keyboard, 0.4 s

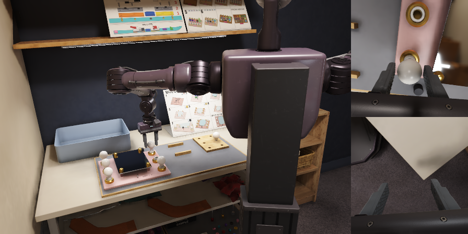R 566 537 1265, 0 100 0, 28 0 96, 69. L -150 598 1268, 0 100 0, -91 0 -41, 46. Base. Camera 1459, -1 34 94, 100 4 0

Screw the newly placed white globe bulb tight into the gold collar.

L> s1 q1 x6
